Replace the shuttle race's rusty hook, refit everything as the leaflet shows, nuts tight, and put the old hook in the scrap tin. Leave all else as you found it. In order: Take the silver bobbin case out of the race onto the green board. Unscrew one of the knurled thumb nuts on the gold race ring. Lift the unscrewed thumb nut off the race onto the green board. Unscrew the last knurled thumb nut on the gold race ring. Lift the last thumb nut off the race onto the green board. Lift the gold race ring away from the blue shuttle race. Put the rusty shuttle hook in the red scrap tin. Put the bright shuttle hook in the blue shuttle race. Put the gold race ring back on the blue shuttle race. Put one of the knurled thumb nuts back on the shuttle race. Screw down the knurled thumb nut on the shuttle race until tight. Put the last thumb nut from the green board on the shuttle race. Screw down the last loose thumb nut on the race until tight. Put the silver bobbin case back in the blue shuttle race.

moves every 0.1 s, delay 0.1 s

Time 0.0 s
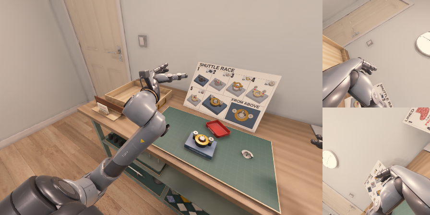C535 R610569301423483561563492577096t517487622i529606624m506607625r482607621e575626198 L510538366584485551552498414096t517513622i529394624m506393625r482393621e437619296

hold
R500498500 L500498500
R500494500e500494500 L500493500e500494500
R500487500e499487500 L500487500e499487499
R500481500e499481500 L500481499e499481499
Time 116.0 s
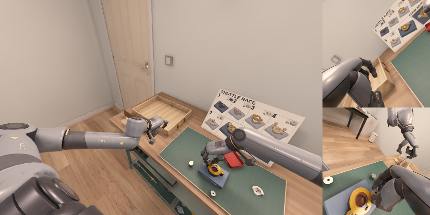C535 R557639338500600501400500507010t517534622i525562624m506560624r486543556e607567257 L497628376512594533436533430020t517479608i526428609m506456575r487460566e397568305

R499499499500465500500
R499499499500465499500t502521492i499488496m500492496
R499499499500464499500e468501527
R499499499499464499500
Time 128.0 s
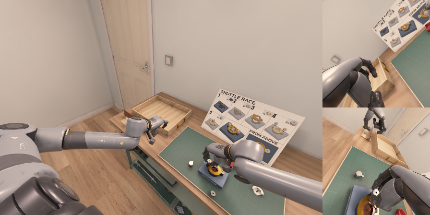C535 R557639338500600500443500582012t517534623i525562624m506561624r486543556e615557247 L497628376512594533436533430020t517479608i526428609m506456575r487460566e397568305

R501499500501471500500
R501499500500470499500
R500499500499467499500
R500499500499465500500
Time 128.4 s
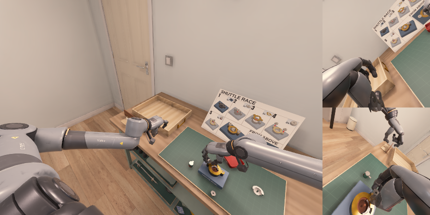C535 R557639338501600501413500549012t517533623i525562624m506561624r486543556e612558252 L497628376512594533436533431020t517479608i526428609m506456575r487460566e397568305

R500499500500465500500t500510497m500496498
R500500500500464500500e481516521
R500500500499464500500
R500500500499464500500
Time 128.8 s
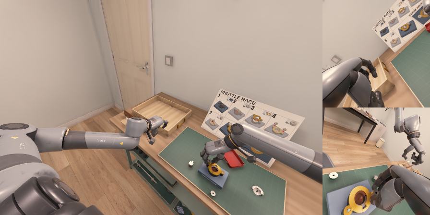C535 R557639338499600501400499492012t517533623i525562624m506561624r486543556e605566260 L497628376512594533436533431020t517479608i526428609m506456575r487460566e397568305

R500500500499465499500
R500500500500465499500e470502525
R500499500500464499500
R500499500499464499500
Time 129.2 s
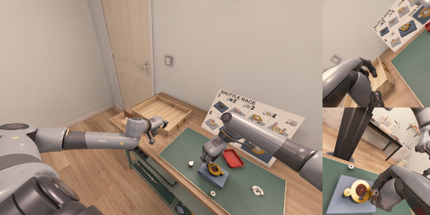C535 R557639338499600501418500443012t517533623i525562624m506561623r486543556e592568270 L497628376512594533436533430020t517479608i526428609m506456575r487460566e397568305

R500500500499464498500
R499498500500472498500
R500495499500487499500
R500495499
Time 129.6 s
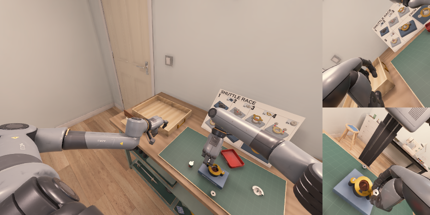C535 R557638338499600501439500420012t517533623i525562624m506561623r486543556e582568276 L497628376512594533436533430020t517479608i526428609m506456575r487460566e397568305

hold
R501500499499500499500t500507498i500496499m500498499
hold
R500500500m500497499
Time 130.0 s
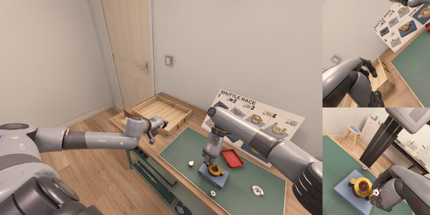C535 R557638338500600500440500420012t516533623i525562625m506562624r486543556e582568276 L497628376512594533436533431020t517479608i526428609m506456575r487460566e397568305

Rt501507498i500495498
R500498500
R500495499
R500491499502504500500t501509498i500494499m500496499e513491496
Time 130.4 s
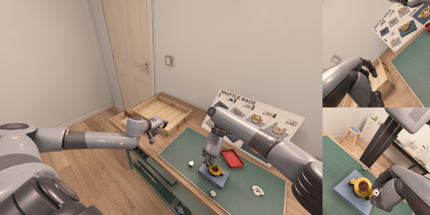C535 R557637338500600500439500420012t516533623i525562624m506562624r486543556e582567276 L497628376512594533436533431020t517479608i526428609m506456575r487460566e397568305

R500487499505511500500t501510497m500495498
R499486496506516501500t502511497i499493498
R496489493506518502500t502510497
R493492491506518502500
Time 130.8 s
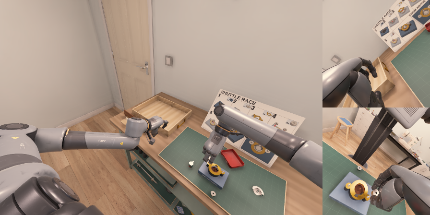C535 R556632337500600508424506435012t517533623i525561624m506561624r486543556e595563269 L497628376512594533436533431020t517479608i526428609m506456575r487460566e397568305

R491495489505518502500t501508498i500495499m500497499
R490496488505519503500e527495475
R490497487504519504500t501510497i500494498m500496498e525494474
R490498486503519504500
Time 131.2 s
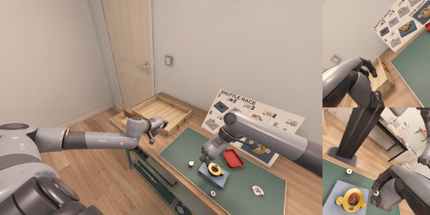C535 R552630332500599516409507459012t517533623i525562625m506561624r486543556e607561259 L497628376512594533436533431020t517479608i526428609m506456575r487460566e397568305

R489499486502518504500t501508498i500495498m500496499
R489499487501518503500m500497499
R489501488499519503500t501510497i500494498m500496499
R489502488498519504500
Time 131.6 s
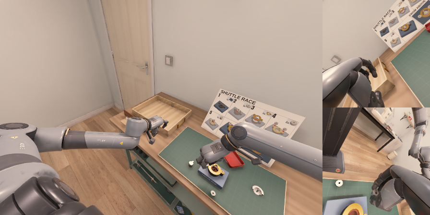C535 R548629327501599517401503486012t517533623i525561624m506561624r486543556e613559250 L497628376512594533436533431020t517479608i526428609m506456575r487460566e397568305

R489502488497518504500e508495487
R491503489496518503500e506493490
R492505491496518503500e504493493
R493508493496519503500
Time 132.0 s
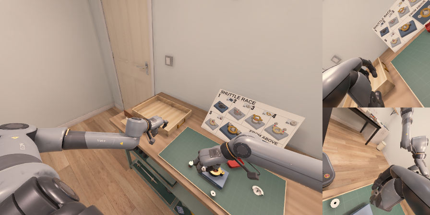C535 R543632322500599511401498517012t517533623i525561624m506561624r486543556e616557246 L497628376512594533436533431020t517479608i526428609m506456575r487460566e397568305

R494510495496519502500
R497512496497519502500
R498513497497518501500t501507498i500496499m500497499
R498514497497518501500t501506498
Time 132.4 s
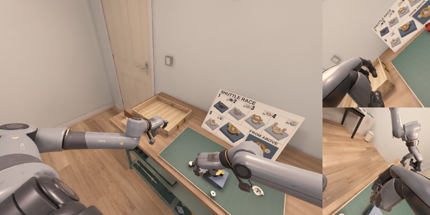C535 R542637320500600506409498540012t517533623i525562624m506561624r486543556e617557244 L497628376512594533436533431020t517479608i526428609m506456575r487460566e397568305

R498515498498519501500
R499516498498519501500
R500517499498519501500t500508498
R499517500498519501500t501511497i500494498m500495498
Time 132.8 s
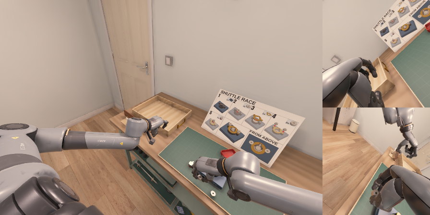C535 R542643320500600503424498564013t517533623i525562624m506561624r486543556e618564241 L497628376512594533436533431020t517479608i526428609m506456575r487460566e397568305

R499518499498519500500t501513496i499493498m500494497
R500514500499514500500t502514496i499492498
R501510500499507500500t501513496
R500508500t501510497i500494498m500495498
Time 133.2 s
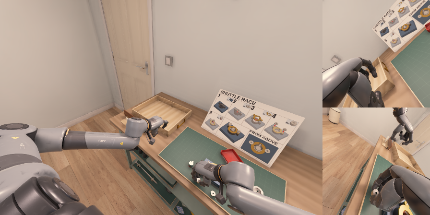C535 R542649320500600500438500579012t517533623i525561625m506561623r486543556e617574238 L497628376512594533436533431020t517479608i526428609m506456575r487460566e397568305

R499508499t501507498i500495498m500497499
R500505500t501506498i500496498
R501502500i500496499
Rt501508498
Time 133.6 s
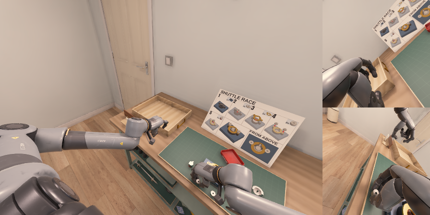C535 R542652320500600500438500579013t517533623i525562624m506561624r486543556e616576238 L497628376512594533436533431020t517479608i526428609m506456575r487460566e397568305

Rt501511497i500494498m500496498
Rm500495498
Lt500500501i500499502m500500501
Lt500505507i500492510m500499512
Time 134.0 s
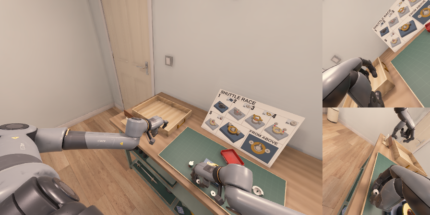C535 R542652320500600500438500579012t517533623i525561624m506561623r486543556e616576238 L497628376512594533436533431021t517479608i526427610m506456575r487460566e397568305

Lt499517514i502479515m500490531
Lt500528513i502473512m500462546
Lt500527507i502478505m500440536
Lm500454518
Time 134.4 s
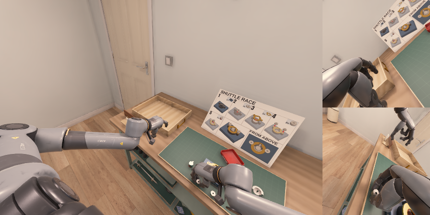C535 R542652320500600500438500579012t517533623i525561624m506561623r486543556e616576238 L497628376512594533436533431087t517508623i529398624m506412625r487460566e397568305

Li501494499m500472502
Lt500503499m500489499
hold
hold
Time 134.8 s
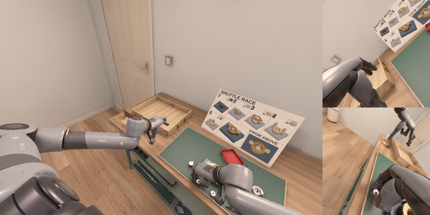C535 R542652320500600500438500579012t517533623i525561624m506561623r486543556e616576238 L497628376512594533436533431096t517512622i529394623m506394624r487460566e397568305

R500500500500501500500t501510497m500496498 Lt500495501i500501500m500502500
Rt500504499i500498499m500498499 Lt500489502i499506501m500508500
R499500500500501500500t500499500i500501500m500501500 Li499511501m500513500
R499499500i500501500 L500499500t500493501i499510500m500512501
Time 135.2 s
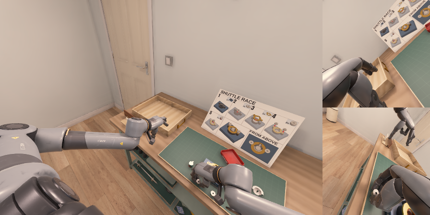C535 R542652320500600500440500580014t517532623i525562624m506562624r486543556e616576238 L497628376512594533436533431082t517503624i528404626m506404624r487460566e397568305

R500494499t500498500i500502500m500502500 L503494497499501498500t500495500m500506500
R500488499t500498500i500502500m500502500 L509489494498502497500i500500499m500503500
R500482500502502500500t500496500i500504500m500504500 L518490487498503497500t500499500
R500478500503505499500t500494500i501505500m500506500r500499504 L527494481499504498500t500495500i500502500m500504500r500500499e506506507
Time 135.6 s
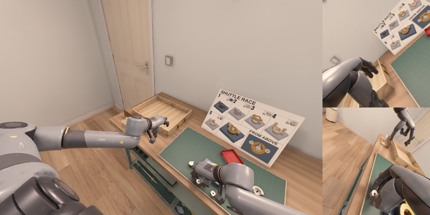C535 R542646320500600502441498581021t516528623i525566624m506565624r486543556e617575237 L502625372517594530435534432075t517499624i528407625m506408624r487460566e397567306

R502472499504508499500i500505500r500498506e505494491 L534498476499504499500t500498500i500501500m500501500r500499500
R505466497505510499500m500504501r500498507e507493486 L539500472499504499500t500494500i500503500m500502500r500500499
R517467492507513499500r500499506e510491475 L541500470499504499500t500501500i500501500m500498500r500500501
R530472487507515499500r500500504e512491463 L541500470499504499500i500500499
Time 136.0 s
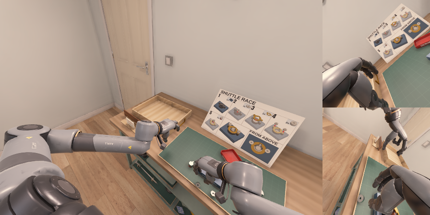C535 R547632318502599511456492589029t516525623i526570624m506570624r487540565e621572230 L519624361520594528432534435070t517496624i528410625m506409624r487460566e404576310

R540480484506514499500t500499500r500500503 L542501470499504500500i500499500
R545488482505513500500 L542503471498504501500
R547492482505513500500 L542505471497504503500
R547492482505513500500 L541506472497504504500
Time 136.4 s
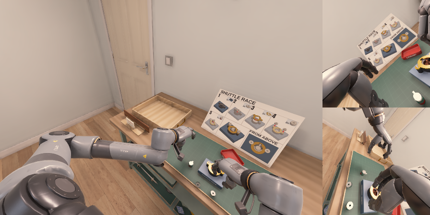C535 R566626311505598518475484595030t516524623i526570624m506570625r487540567e624567210 L537626348519595524427530438072t517497624i528408625m506408624r487460567e417588316

R547493481505513500500 L541507472496504504500e542517514
R547494481504513501500 L541508471495504505500e545514513
R548496482503513501500 L540508472495503505500e546512511
R548498482503513500500 L538508474495503505500
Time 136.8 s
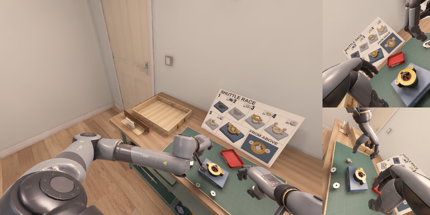C535 R585624305507597523491478597030t516524623i526570624m506570625r487540567e623557193 L552629338514598517423521440072t517497624i528408625m506408624r487460567e436595322

R548500482503513500500 L533508478494503505500
R547500482502513500500 L527509482493503506500
R546500483502513500500 L517512490491502507500
R544501483502513499500 L509513496490502508500
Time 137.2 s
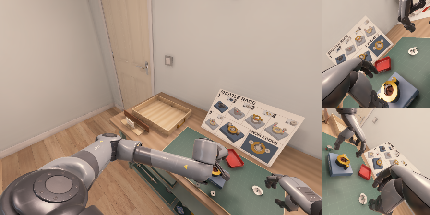C535 R605624298512596525511474596030t516524623i526570624m506570625r487540567e619548182 L563634330505600506419507442072t517497624i528408625m506408624r487460567e451597324

R539503485502511499500 L503507500493501505500
R532504488502510499500 L500502500
R520508491502508497500 L499500500500500500500
R510510495502506495500
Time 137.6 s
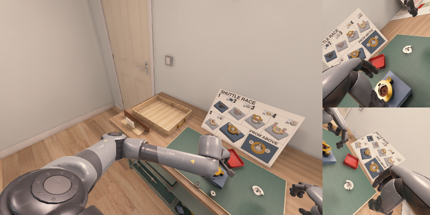C535 R620626292519595526525469592030t516524623i526570624m506570625r487540567e617544179 L564636329500600500418500442072t517497624i528408625m506408624r487460567e454596324

R504508498502504497500
hold
hold
hold
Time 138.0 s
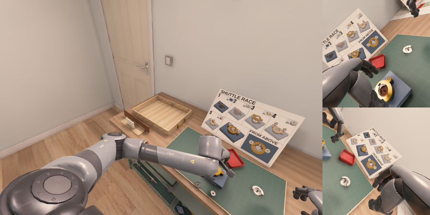C535 R621627292521594527526468591030t516524623i526570624m506570625r487540567e618546179 L564636329500600500418500442072t517497624i528408625m506408624r487460567e454596324

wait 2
L500509500
L500518499
L499520499
L500515500
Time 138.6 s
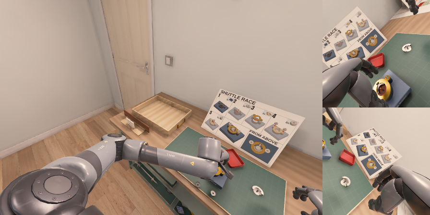C535 R621627292521594527526468591030t516524623i526570624m506570625r487540567e618546179 L564641329500600500418500442072t517497624i528408625m506408624r487460567e453599323

L500508500
hold
hold
hold
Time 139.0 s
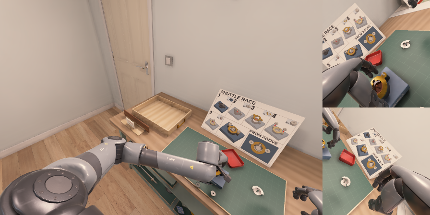C535 R621627292521594527526468591030t516524623i526570624m506570625r487540567e618546179 L564644329500600500418500442072t517497624i528408625m506408624r487460567e453599322

Lt500498500i500502500m500503500
Lt500493500i499508500m500509500
Lt500489500i499512500m500512500
Lt500495500i500502500m500502500
Lt501481498i499508500m500508499r500500498
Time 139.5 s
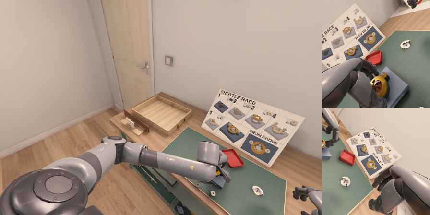C535 R621627292521594527526468591030t516524623i526570624m506570625r487540567e618546179 L564644329500600500418500442055t517489624i527418625m506418625r487460567e453599322

Lt500502500i500503500m500501500r500500499
L500500500t501486498i499509499m500509498r500500499
Lt502470494i499516498m500516497r500500497
Lt503462490i499517497m500518495
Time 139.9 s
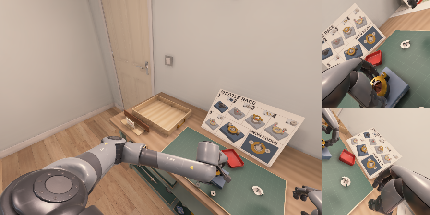C535 R621627292521594527526468591030t516524623i526570624m506570625r487540567e618546179 L564644329500600500418500442051t517487624i527420625m506419624r487460565e453599322

L500497500t502469493i499514498m500515497r500500497
L500494500t502473495r500500497
L500492500t502481497i499510499m500512498
L500492500t501486498i499508499m500509498r500500497e501494504
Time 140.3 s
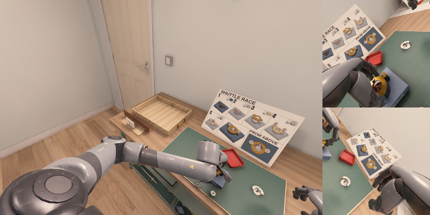C535 R621627292521594527526468591030t516524623i526570624m506570625r487540567e618546179 L564641329500600500418500442050t517487624i527420625m506419624r487460561e453599322

L500492501t501490499i500506500m500507499r500500497
L500492500t501492500i500504500m500506500
Lt501494500i500503500m500505500r500499498
L500498500t501494500i500502500m500504500r500498500
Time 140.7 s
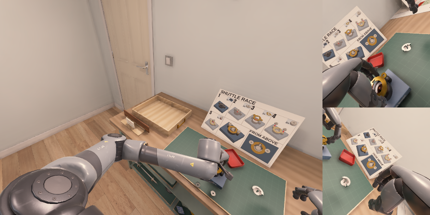C535 R621628292521594527526468591030t516524623i526570624m506570625r487540567e618546179 L564639329500600500418500442052t517489624i527420625m506420625r487459558e453597324

Lt501492499i500503499m500504499
Lt501487499i500505500m500506499r500499500
Ri500501501 Lt501485498i500506499m500507498
Rt500496501i500506502m500496498 Lr500499499
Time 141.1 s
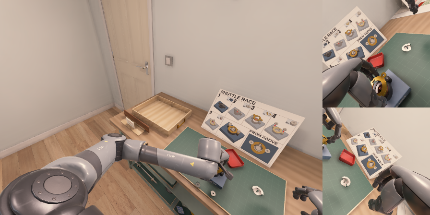C535 R621628292521594527526468591030t516524623i526571625m506570625r487540567e618546179 L564639329500600500418500442051t517488624i527420625m506420625r487458558e453597324

Rt500485503i501517503m500484487
Rt500473501i502527501m500477471 Lt500488499r500500499
Rt501469498i503528498m500481461
Rt501477496i502518496m500489468
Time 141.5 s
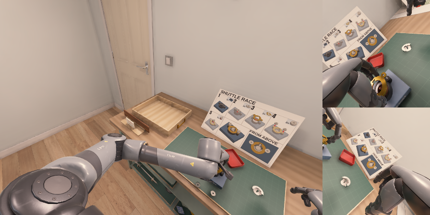C535 R621628292521594527526468591056t516499625i528597626m506547596r487540567e618546179 L564639329500600500418500442051t517488624i527420624m506420625r486457557e453597324

Lt501487499
Rm500498493
Rm500500495
hold
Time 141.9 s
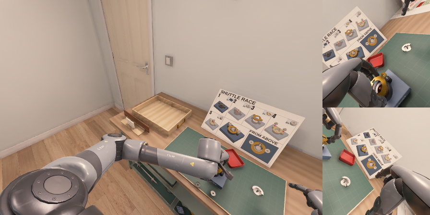C535 R621628292521594527526468591071t517487622i529605624m506543576r487540567e618546179 L564639329500600500418500442051t517488624i527420624m506420625r486457557e453597324

Lt501488499i500505500
R498497502t500512502i499490502 L499495500502500499500t500489499m500506499
R495491504501501502500t500517501i499484501 L499487499505499496500t500490499i500504500
R487489509502502504500t500516497i499485498 L493482502507498494500
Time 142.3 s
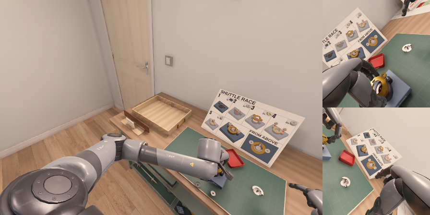C535 R619626293520594528527468591057t517497624i528596625m506544575r487540567e617546179 L564637329503600504419504442051t517488624i527420625m506420625r486457557e452597323

R478492515503502504500t500512492i499489493e505510508 L483482509509498493500
R469497522503503503500t500512485i499489486 L473484517508497492500
R463499527502504503500t500511488i499489487 L465487523507497493500
R459501528501504503500t500510492i499490491 L460490528506496494500
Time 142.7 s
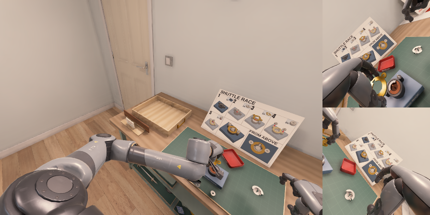C535 R605624303515594530534466588029t517515609i527577611m506544575r487540567e621556185 L552629338514598517423521440051t516488624i527420625m506420625r486457557e438596322

R460501528501504502500t500510497i499490497 L458491529505496495500e452484492
R460502529500504503500t500511499i499490499e504542540 L457492529505497495500e452480490
R460505529498504504500t500511500i499488500e501539546 L457492529505496495500e454478487
R459507529496504504500t500507500i500495500e496537551 L457494530504496496500
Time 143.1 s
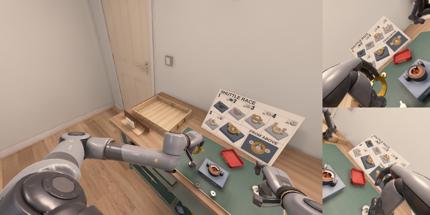C535 R590625313512595529540469586012t517526608i526566609m506544575r487540567e623574202 L536626349519595524428531438051t516488624i527420625m506420625r486457557e418588317

R460509529494504503500t500504500i500495500e491534554 L457495530503496498500
R461510529493504504500t500499500i500499500e486529555 L456497530502496499500
R463510528493504504500t500499498i499492497m500500498r500500499e482524552 L457498530501496500500
R467511525492504504500t500498500i500499500m500500499r500500501e480519547 L458499530501496501500
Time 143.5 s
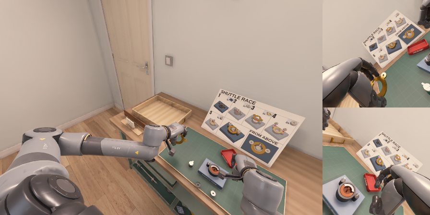C535 R573630325508598518547480586007t517529608i525561609m506544575r487540567e617586224 L517624361520594528432534435051t516488624i527420625m506420625r486457557e404576311

R473514520491504504500t500502500r500500501e481513541 L458499530501496501500
R482516514490504504500t501509497i500494497m500500499r500500499 L461500527501496501500
R493516507490503505500t500502500i500501500m500500501r500500499 L467502523501496502500
R499512503493502504500t500501501i500502501 L476505517501497503500
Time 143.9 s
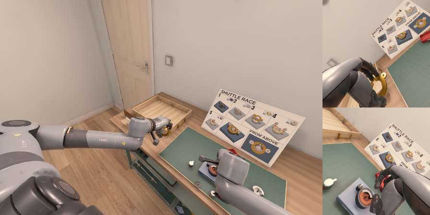C535 R564637330501600501553498585001t518533606i525558607m506544574r487540566e610591237 L499625374516594531435533431051t516488624i527420625m506420625r486457557e398565306

R501506500r500500501 L486509510502497503500t502490500
R501501499499500500500t500499501 L494510504502498503500
R501500499
Lt501488499i500505500
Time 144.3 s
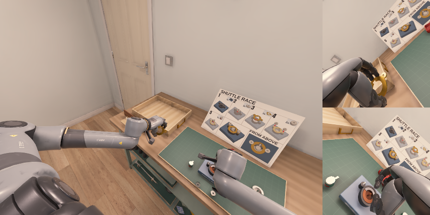C535 R564638330501600499553500585004t518532608i525561609m506544575r487540567e609591238 L497628376512594533436533431052t518488624i527420625m506420625r486457557e397566305

L500499500t500485498i500506499m500508498
Lt500484498i500507499
Lt500486498
Lt501488499i500505500m500507499
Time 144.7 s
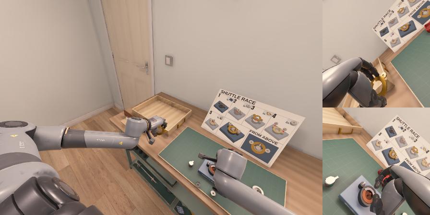C535 R564638331501600499553500585004t518532608i525561609m506544575r487540567e610591238 L497628376512594533436533431051t517488624i526421625m506420624r486457557e397566305

R499500500e492516494 Lt501489499i500504500
R499500501e481533489 Lt501490499i500504500m500506499
Re475539487
R499500500501499500500e472538488
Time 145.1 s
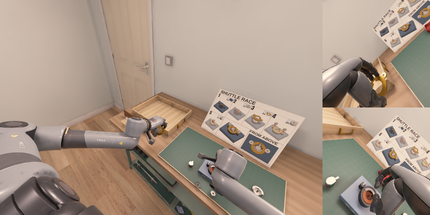C535 R564638331500600499553501585004t518532608i525561609m506544575r487540567e603602235 L497628376512594533436532431051t517488624i527420625m506420625r486457557e397567305

R499499500e468536489 Lt500490499
R499499500e464533491
Re461530492 Lt500488499
R499500500500500499500e462525494
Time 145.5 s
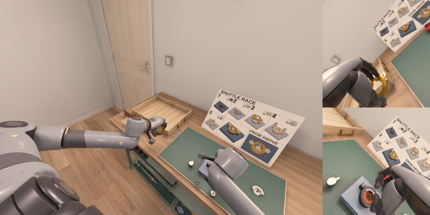C535 R564638330500600499553501585004t518532608i525561609m506544575r487540567e588616230 L497628376512594533436532431051t517488624i527420625m506420625r486457557e397566305

Re476514497
R500500500
hold
hold
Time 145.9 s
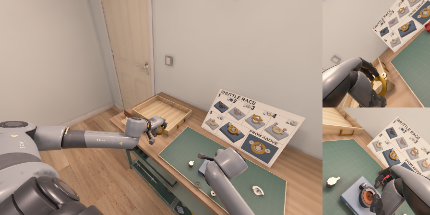C535 R564638330500600499553501585004t518532608i525561609m506544575r487540567e582620229 L497628376512594533436532431051t517488624i527420625m506420625r486457557e397566305

hold
R501509500501501500500 Lt501489499
R502518500
R503520499
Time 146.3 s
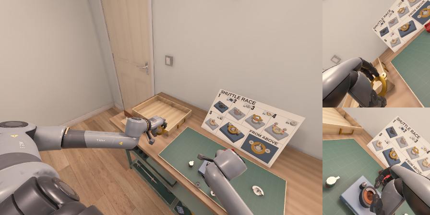C535 R565642331500600500553500585004t518532608i525561609m506544575r487540567e582620228 L497628376512594533436533431051t517488624i527420625m506420625r486457557e397567305

R502516499
R500510499
hold
hold
